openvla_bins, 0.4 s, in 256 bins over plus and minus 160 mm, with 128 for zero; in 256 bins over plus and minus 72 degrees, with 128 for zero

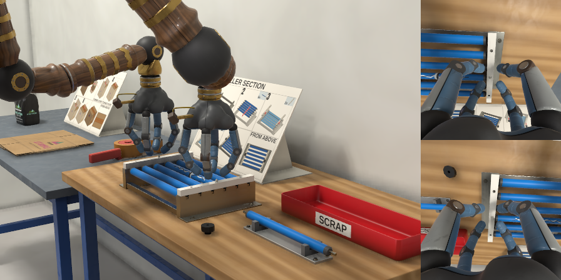R 0 73 1740, 1 98 22, 16 -22 96, 45, tips 0 -32 179, 32 0 178, 0 32 179, -33 0 179. L -168 21 2006, 1 97 23, -98 -3 17, 45, tips 0 32 179, 33 0 179, 0 -32 179, -32 0 179. Base. Camera 582, -2 -97 -23

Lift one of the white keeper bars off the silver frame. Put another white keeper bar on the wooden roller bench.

129 151 136 128 131 128 59 128 128 128 128 128 128 128 128 128 128 128 128 129 148 132 128 131 128 59 128 128 128 128 128 128 128 128 128 128 128 128 128 128 128
